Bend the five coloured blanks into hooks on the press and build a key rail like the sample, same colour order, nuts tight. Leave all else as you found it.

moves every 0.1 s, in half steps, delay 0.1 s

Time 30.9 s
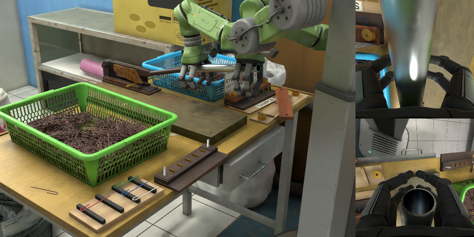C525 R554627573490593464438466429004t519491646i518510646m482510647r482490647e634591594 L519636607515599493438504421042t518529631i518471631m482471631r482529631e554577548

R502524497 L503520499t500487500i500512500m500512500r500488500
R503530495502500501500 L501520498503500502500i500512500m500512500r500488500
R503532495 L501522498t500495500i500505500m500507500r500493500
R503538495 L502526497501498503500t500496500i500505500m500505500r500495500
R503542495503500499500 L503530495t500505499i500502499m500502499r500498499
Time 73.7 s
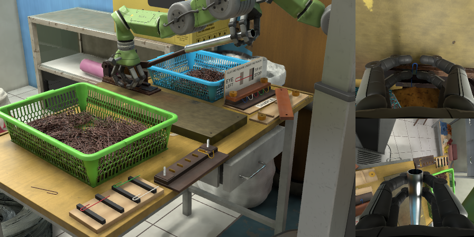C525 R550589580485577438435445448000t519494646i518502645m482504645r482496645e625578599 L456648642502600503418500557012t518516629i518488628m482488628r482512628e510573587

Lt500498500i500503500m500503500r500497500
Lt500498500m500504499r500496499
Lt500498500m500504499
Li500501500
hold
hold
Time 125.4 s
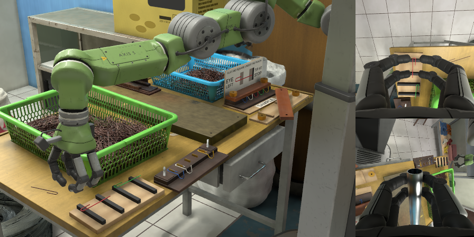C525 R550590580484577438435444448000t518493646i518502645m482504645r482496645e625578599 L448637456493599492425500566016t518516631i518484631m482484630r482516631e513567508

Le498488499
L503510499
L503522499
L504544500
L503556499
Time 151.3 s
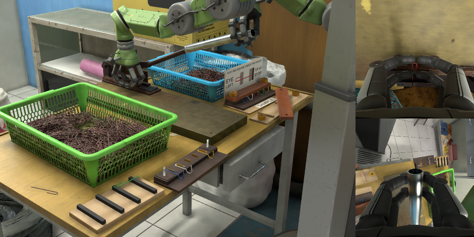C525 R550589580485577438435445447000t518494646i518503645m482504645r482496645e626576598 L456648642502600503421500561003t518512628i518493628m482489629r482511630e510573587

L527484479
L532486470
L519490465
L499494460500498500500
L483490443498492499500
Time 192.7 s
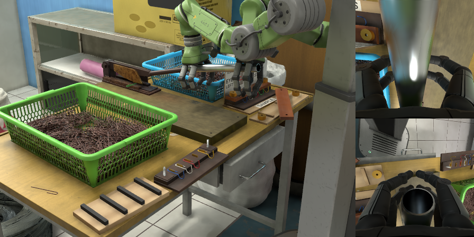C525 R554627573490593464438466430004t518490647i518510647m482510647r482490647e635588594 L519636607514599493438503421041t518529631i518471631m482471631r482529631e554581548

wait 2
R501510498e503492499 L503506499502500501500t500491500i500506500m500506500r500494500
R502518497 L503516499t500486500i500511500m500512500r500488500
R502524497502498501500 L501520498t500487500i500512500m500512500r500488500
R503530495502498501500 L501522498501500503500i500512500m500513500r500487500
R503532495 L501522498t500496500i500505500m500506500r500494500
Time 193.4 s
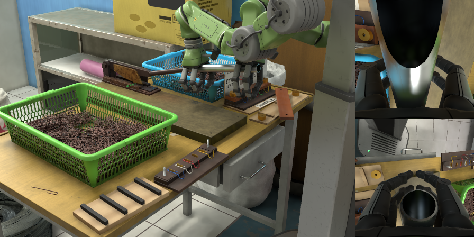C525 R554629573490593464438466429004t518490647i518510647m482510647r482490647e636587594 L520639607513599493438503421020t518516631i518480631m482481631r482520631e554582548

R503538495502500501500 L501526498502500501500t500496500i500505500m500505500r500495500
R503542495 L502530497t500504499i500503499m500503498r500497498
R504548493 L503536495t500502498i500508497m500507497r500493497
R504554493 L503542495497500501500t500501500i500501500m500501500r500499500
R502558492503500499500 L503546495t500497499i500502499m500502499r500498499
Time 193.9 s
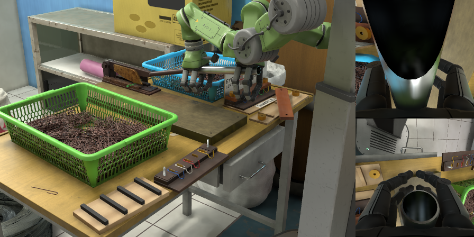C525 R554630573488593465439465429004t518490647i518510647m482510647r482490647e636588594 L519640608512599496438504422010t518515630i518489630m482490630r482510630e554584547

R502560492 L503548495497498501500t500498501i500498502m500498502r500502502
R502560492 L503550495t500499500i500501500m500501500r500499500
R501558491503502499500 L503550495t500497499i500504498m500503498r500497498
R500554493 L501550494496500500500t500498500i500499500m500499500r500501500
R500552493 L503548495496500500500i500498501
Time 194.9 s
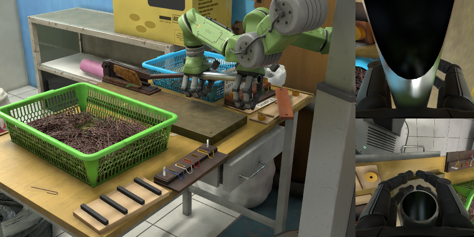C525 R554637572485593466440464429004t518490647i518510647m482510647r482490647e638590594 L520645608510599499438505422006t518511630i518489630m482490630r482510630e555586546

R501526494 L503520495t500511501i500489500m500488500r500512500
R502516497t500505500i500495500m500495500r500505500 L502508497t500516500i500484500m500484500r500516500
R501508498t500509496i500488494m500487494r500512494 L501496498494500499500
R501500498t500513493i500481490m500481490r500518490 L502484501495500497500
R502490501t500505498i500492497m500492497r500508497 L501474503m500497500
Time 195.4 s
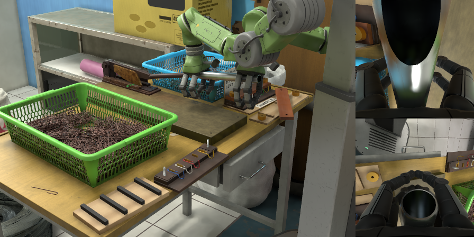C525 R554636572487593466439465429000t518495647i518506647m482506647r482494647e638590593 L520644608512599496438504421037t518527631i518474631m482474630r482526630e555586546

R502482501i500494498m500494498r500506498 L502468501497498498500
R502478504t500503499i500495498m500495498r500505498 L500468500
R506478506t500504498 L495470504498500499500
R506480509t500503498 L487468511
R505478508 L476456520499500497500
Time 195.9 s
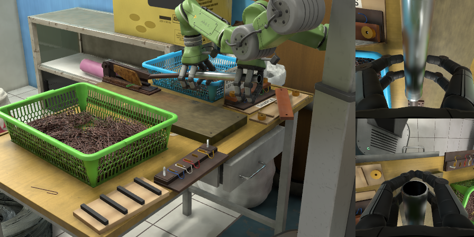C525 R555631573487593466439466428000t518494647i518507647m482506647r482494647e638589593 L519636609513599495439504421040t518528630i518472631m482473630r482527630e554581548

R503478507 L463440527498500496500
R503480507r500505497 L453424532e459462552
R505480508m500495497e500496500 L445418537498504499500e454456556
R505476508 L428432534501518503500
R502466508497500501500i500495498r500505498 L414456525504534505500
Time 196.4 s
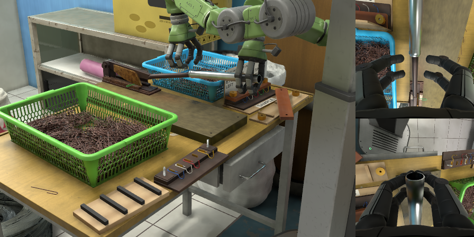C525 R556626576487593466439466428000t518494647i518506647m482506647r482494646e638587594 L507618617515599493437504422040t518528630i518472631m482472630r482527630e545572559

R499452506492502498500t500503498 L410484513508548507500
R494438506486502496500i500496498e487490502 L409502508509556508500e457512525
R488424504483502497500t500512495i500489494m500488494r500513494 L408512501511560509500e460512520
R487416506482502499500t500524487i500472482m500471482r500529482e470460507 L408514501511562509500e459512517
R486414508479502499500t500534477i500460467m500458466r500542466e471460508 L409516503511562509500e457522516
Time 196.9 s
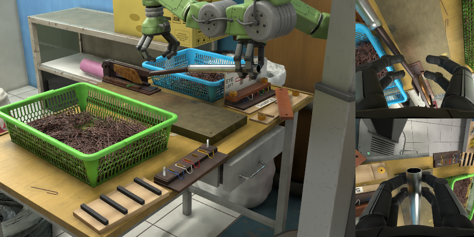C525 R555612577488590458437460433000t519492647i518504645m482506646r482494646e634584594 L483616620507600495409504458040t518528630i518472631m482472630r482527630e532570569

R486420508477504500500t500535476i500460466m500458465r500543464e469472512 L413520505511562509500e455522517
R484424507477504500500r500542466 L422528513509562508500
R484426507478504501500i500460467m500458466 L434530521508562507500
R487438506480504502500r500542466 L445538530507562504500
R489454503485504502500 L451544534506562501500
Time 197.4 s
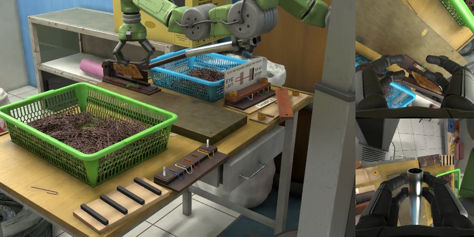C525 R551593580486580442436448444000t519494646i518503645m482504645r482496645e628577597 L463622624502600500401502512040t518528630i518472631m482472630r482527630e520574574

R496474500 L457548537504562500500
R499488497 L461548537503560502500
L469554535505550503500
L479558531505536503500
L491552523503520502500
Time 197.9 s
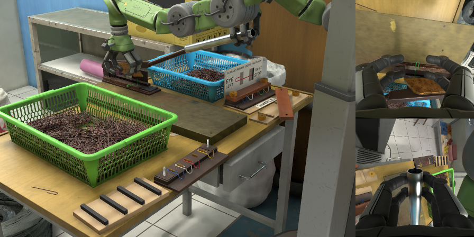C525 R550589580485577438435445448000t519493646i518502645m482504645r482496645e626576598 L452635634503600502418502557040t518528630i518472631m482472630r482527630e510573582

L499540513
L503524507
hold
hold
hold
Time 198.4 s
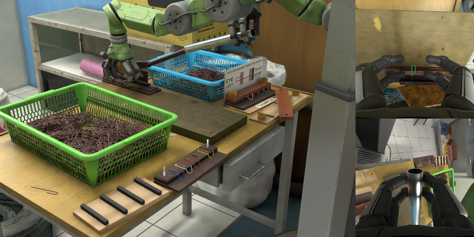C525 R550589580485577438435445448000t519493646i518502645m482504645r482496645e626576598 L451641637503600502421501562040t518528630i518472631m482472630r482527630e508572585

L502500497
L503500499t500495500i500503500m500502500r500498500
L508506502t500493500i500508500m500508500r500492500
L512510507499498502500i500511500m500511500r500489500
L515516509499496502500i500505500m500505500r500495500
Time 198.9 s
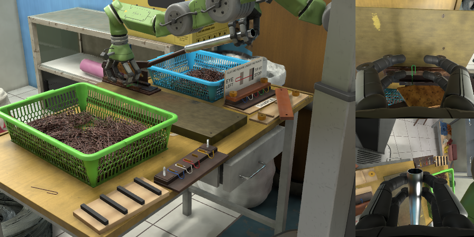C525 R550589580485577438435445448000t519493646i518502645m482504645r482496645e626576598 L452643637503600503421500562030t518523631i518477631m482477630r482523630e508573585

L516516512i500505500m500505500r500495500
L514516511502498501500t500499500
L511514509502498501500t500498500
L509512505t500496500
L508510502t500498499i500503499m500503499r500497499
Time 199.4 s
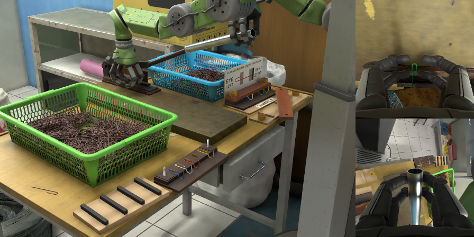C525 R550589580485577438435445448000t519493646i518502645m482504645r482496645e626576598 L455647640502600503420500560020t518520631i518483631m482483630r482517630e510574586

L506506501t500498500i500501500m500500501r500500501
Lt500499500i500502499m500502500r500498500
Li500499500m500498501r500502501
Rt500534477
Lt500497500i500502500m500501501r500499501
Lt500495500i500504500m500503501r500497501
Lt500495500r500496501
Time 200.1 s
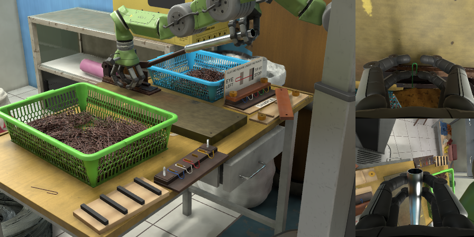C525 R550589580485577438435445448000t519493646i518502645m482504645r482496645e626576599 L455648641502600503420499560016t518516630i518485630m482485629r482515629e510574587

Lt500496500i500504501m500504501r500496501
Lt500496500i500504500m500504501r500496501
Li500505500m500504501r500496501
Lt500496500i500505500m500499501r500501501
Lt500496500i500505500r500501500
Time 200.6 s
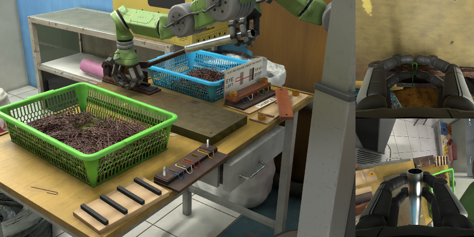C525 R550589580485577438435445448000t519493646i518502645m482504645r482496645e626576599 L455648641501600503420499560002t518509630i518491630m482489630r482511631e510574587

Lt500496500
L502504497t500500499i500501499m500502500r500498500
Lt500500498i500503497m500503499r500496499
hold
Li500502498
L503502495i500502499
L507496492t500499500
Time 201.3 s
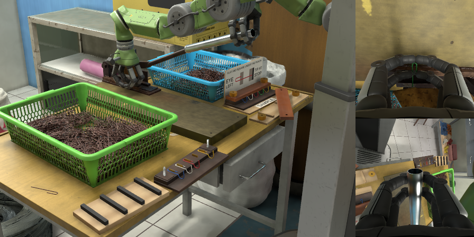C525 R550589580485577438435445448000t519493646i518502645m482504645r482496645e626576599 L455648641502600503420499560000t518508630i518494630m482489630r482510630e510574587

L514490488
L527486479r500497499
L532486470
L520490463
L500492458498498499500
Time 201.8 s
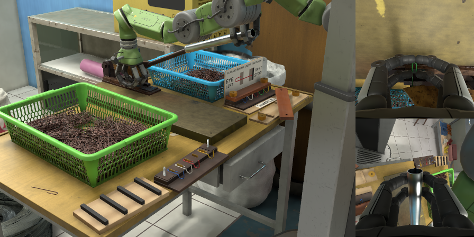C525 R550589580485577438435445448000t519493646i518502645m482504645r482496645e626576598 L460646638501600503420499560000t518508630i518494630m482489630r482510630e515579582

R499494497 L482490440498492499500
L478482424500482500500
L485458416500452500500
L495438415500422500500
L503434418498406499500
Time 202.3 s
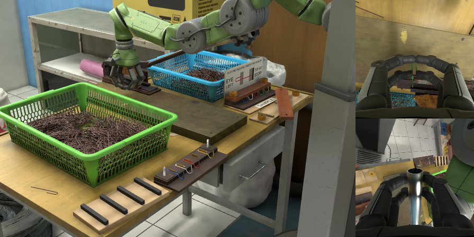C525 R550589580485577438435445448000t519493646i518502645m482504645r482496645e626576599 L457641622501600503411499546000t518508630i518494630m482489630r482510630e518583573

L509442416499402497500
L512458411499402497500e527500456
L513474405498402499500
L516486400498402499500
L518492396498402499500
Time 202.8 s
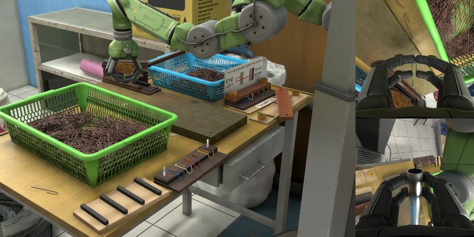C525 R550589580485577438435445448000t519493646i518502645m482504645r482496645e626575599 L458629599498600503407499463000t518508630i518494630m482489630r482510630e525583560

L519496395499402497500
L518496396499402497500
L518496396498402499500
L518496396498402499500
L518496396498402499500
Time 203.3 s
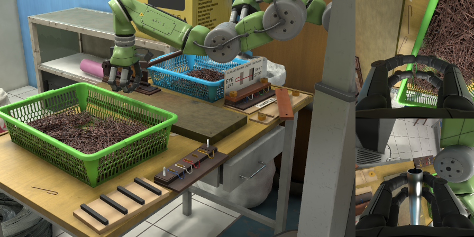C525 R550589580485577438435445448000t519493646i518502645m482504645r482496645e626575599 L462627573497600501468500405000t518508630i518494630m482489630r482510630e536582549

L519496395498402499500
L526496399498404499500e531494479
L534496401498404499500
L544498408498402499500
L556498412500402500500e547492491
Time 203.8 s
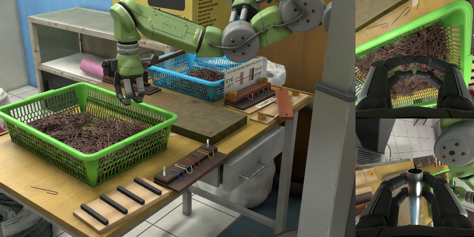C525 R550589580485577438435445448000t519493646i518502645m482504645r482496645e625575599 L468626547498600499552500415000t518508630i518494630m482489630r482510630e545580543

L564500422500404500500e554500495
L574504432498404499500e557508502
L584508446498404499500e566510510
L593512458498402499500
L597514468501402498500
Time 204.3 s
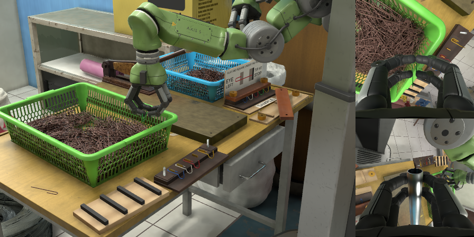C525 R550589580485577438435445448000t519493646i518502645m482504645r482496645e625576599 L485627528499600498599500485000t518508630i518494630m482489630r482510630e560580543

L601516472501404498500
L600516474500404500500
L596518476498408499500
L575538480499428497500
L549558485499454497500
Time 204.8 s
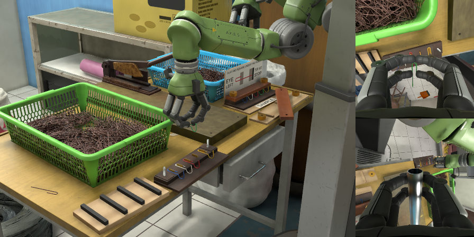C525 R550589580485577438435445448000t519493646i518502645m482504645r482496645e625576599 L511631521500600499576501565000t518508630i518494630m482489630r482510630e580581552

L523560493501478498500
L508546495
L501526498
hold
hold
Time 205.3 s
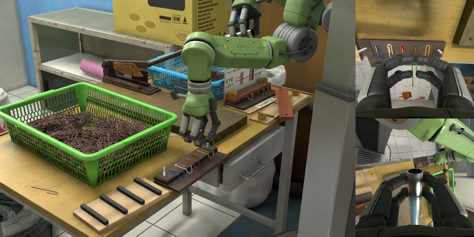C525 R550589580485577438435445448000t519493646i518502645m482504645r482496645e625576599 L517643519502600500560499580000t518508630i518494630m482489630r482510630e583584556

L501498498
L500500500e503488499
L495508504
L490518508498502499500
L485532514498504499500
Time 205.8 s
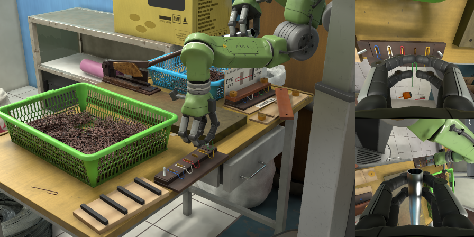C525 R550589580485577438435445448000t519494646i518502645m482504645r482496645e625575599 L517644520502600499560499580000t518508630i518494630m482489630r482510630e583583556

L481538516498504499500
L485536514499502497500
L491528506
L496520502
L500516500
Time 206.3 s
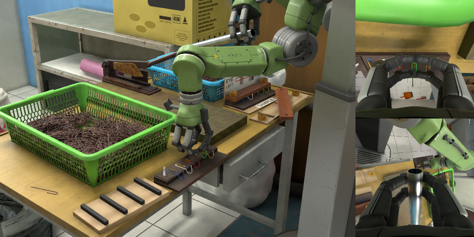C525 R550589580485577438435445448000t519493646i518502645m482504645r482496645e625575599 L513652523504600498562499579000t518508630i518494630m482489630r482510630e582586552

L501510498
L501510498
hold
hold
hold
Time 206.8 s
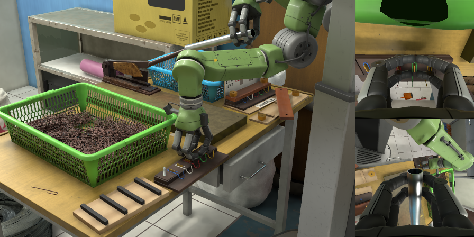C525 R550589580485577438435445448000t519493646i518502645m482504645r482496645e625575599 L513655523504600498562499579000t518508630i518494630m482489630r482510630e582587551

hold
hold
L500500500
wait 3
Lt500500499i500501500r500498499
Lt500502500i500497500m500501499r500500499
L501500498t500505500i500493500m500498500r500503500
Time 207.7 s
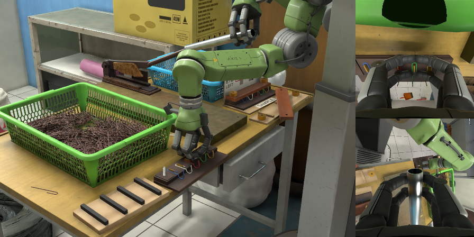C525 R550589580485577438435445448000t519493646i518502645m482504645r482496645e625575599 L513655523504600498562499579000t518508630i518494630m482489630r482510630e582587551

Lt500506501i500492501m500497501r500504501
Lm500497501r500503501
Lr500502500
Li500499500m500499500
hold
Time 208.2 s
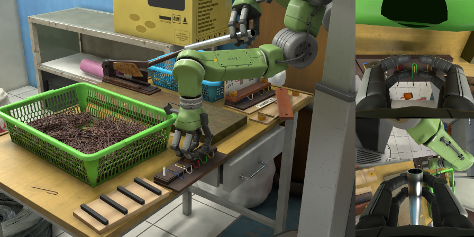C525 R550589580485577438435445448000t519493646i518502645m482504645r482496645e625575599 L513655523504600498562499579011t518514631i518487631m482486631r482514631e582587551

hold
hold
hold
L501484498
Re497496501 L499464497e502504501
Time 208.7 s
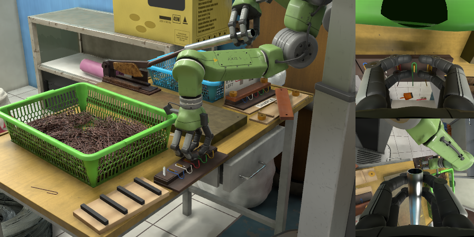C525 R550589580485577438435445448000t519493646i518502645m482504645r482496645e625575599 L513655523504600498562499579012t518514631i518486631m482486631r482514630e582587551

L497438493e496502500
L489418484e482496499
Re500496500 L470410461500502500500e450486491
L443416447502502501500
L413434473
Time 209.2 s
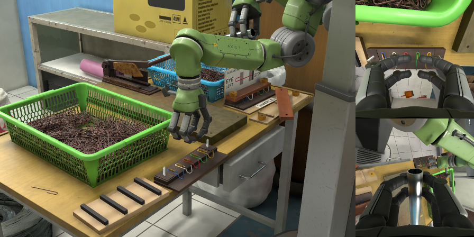C525 R550589580484577438435445448000t519494646i518502645m482504645r482496645e626575599 L510639520503600498562500578012t518514631i518486631m482486631r482514631e578586551

R500498496 L393452515
R503508495505500499500 L386466550
R507522492510498499500 L389474568501500503500
R510538492515496498500 L402484585
R512548488518496497500 L417490599e434492500
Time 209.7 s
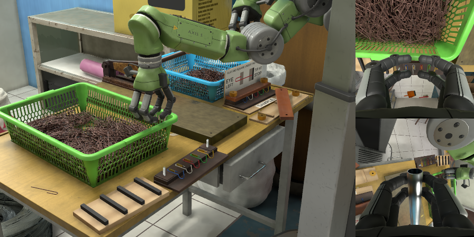C525 R551591580485579440436446445000t519493646i518502645m482504645r482496645e627576598 L484627524503600498563499578012t518514631i518486631m482486631r482514631e555580542

R512552488520496498500 L433496614502502504500e445496509
R512554491520496498500 L447496622e453492516
R511554490517496499500 L466494629e465488523
R510554492517498499500e508510495 L485492633e474490527
R510554492516498500500e508502495 L498490634502500504500e481492531
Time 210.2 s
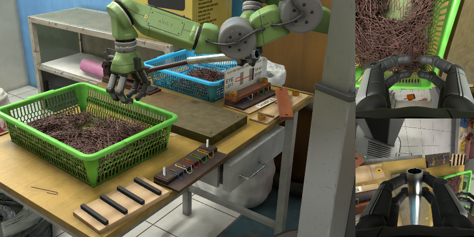C525 R554606578488587453437457435000t519493646i518502645m482505645r482496646e631581595 L467625553502600498563500577012t518514631i518486631m482486631r482514631e541577544

R509554494515498502500 L502488632e480490532
R507550492514500504500 L505492620503500502500
R506540494512500503500 L503492603
R503524495 L503494577
R503516495504500500500 L502496550
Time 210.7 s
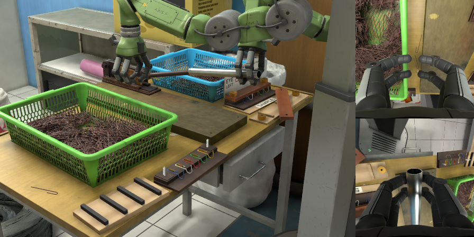C525 R556620577487592464439464430000t519493647i518502644m482505645r482496646e637585594 L467622585500600499563501577012t518514631i518486631m482486631r482514631e535574553

R502510497504500500500 L504498524
R502508497
R501512494503500499500 L503500499502500501500
R499524490
R499528490
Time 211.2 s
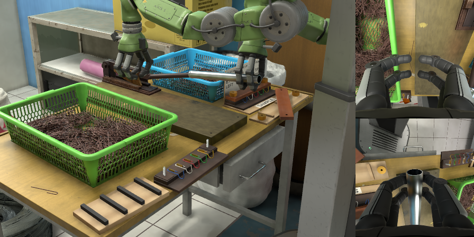C525 R556624576487593466439465429000t519494646i518502645m482505645r482496646e638587594 L467622592500600500563500577012t518514631i518486631m482486631r482514631e533573556

R498524492 L501498498
R500512496
hold
Rt500531479i500463471m500460469r500539469
Rt500525484i500471479m500468477r500532477
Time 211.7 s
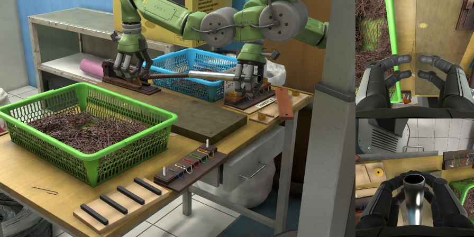C525 R555629575487593467439466428000t519494646i518502645m482505645r482496646e638589594 L467622592500600500563500577012t518514631i518486631m482486631r482514631e533573556

R503500499t500519489i500479486m500476485r500524485
Rt500511494i500488493m500485492r500515492
Rt500504497i500498498m500496497r500504497 Lt500502502i500498502m500498502r500502502
Rt500501499i500501500m500498499r500501499 Lt500514512i500485512m500485512r500514512
Rm500498499 Lt500533517i500463518m500464518r500536518
Rt500502499m500498499 Lt500549513i500451513m500451513r500549513
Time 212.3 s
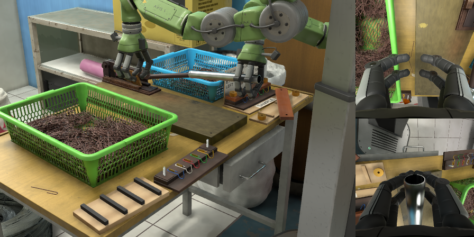C525 R555629575487593467439466428000t519493646i518506645m482506646r482493646e638589594 L467622592500600500563500577029t518523639i518478639m482478639r482522639e533573556

Lt500540505i500457504m500457504r500544504
Lt500527498i500473498m500473498r500527498
Lr500512498
hold
Ri500498500
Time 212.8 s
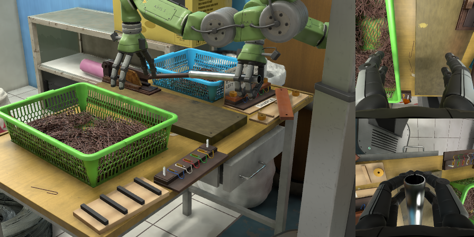C525 R555629575487593467439466428000t519493646i518506645m482507646r482493646e638589594 L467622592500600500563500577126t518573647i518427647m482427647r482573647e533573556

Lt500498500i500501500m500501500r500499500
Rt500498500i500502501m500502500r500498500 Lt500488500i500507500m500506500r500493500
Rt500486501i500515502m500515501r500485501 Lt500487500i500512500m500511500r500488500
Rt500475501i500527502m500526501r500474501 Lt500489500i500511500m500511500r500489500
Rt500477500i500526501m500525501r500475501 Lt500494499i500510499m500510499r500490499
